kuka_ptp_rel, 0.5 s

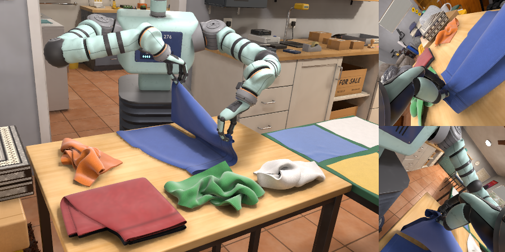R joints 83 43 -56 119 121 -70 0, 350 45 977, -4 13 -99, -30 94 14, 0, tips 11 38 102, 19 45 104, 4 48 105. L joints 77 46 -52 66 117 -79 -15, 638 155 889, -2 5 -100, -40 92 6, 0, tips 14 -35 103, 17 -48 105, 4 -45 104. Torso joints 193. Base. Camera 1582 -161 1311, -91 19 -37, 18 98 6

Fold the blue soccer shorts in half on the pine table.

R: PTP_REL {A1 -2.95, A2 1.83, A3 1.20, A4 0.69, A5 0.60, A6 0.56, A7 -2.99}
L: PTP_REL {A1 0.80, A2 -1.49, A3 -0.51, A4 -1.69, A5 -0.48, A6 -0.20, A7 0.09}
